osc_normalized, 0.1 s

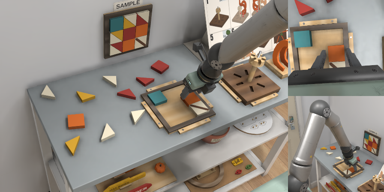R 506 83 43, 35 0 -94, 0 -100 0, 55. Camera -87 681 823, 58 -40 -70, -50 -86 8

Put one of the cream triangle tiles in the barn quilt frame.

[0.023, 0.023, 0.050, 0.001, -0.002, 0.014, 0.14]
